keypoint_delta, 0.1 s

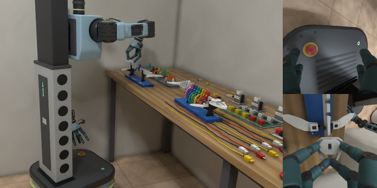R -57 292 1881, -33 94 -3, -87 -31 -39, 35, tips 18 -26 131, 19 26 131, -19 5 130, -19 -5 130. L -354 828 1676, 48 85 -23, 56 -50 -67, 112, tips 19 66 131, 19 -66 131, -19 -66 131, -19 66 131. Base. Camera 1173, 1 27 96, 100 -5 0

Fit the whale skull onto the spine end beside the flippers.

R493498497499497498524510509t500515496i500477492m500482490r500518490 L500500500500500500500500500 B500500500
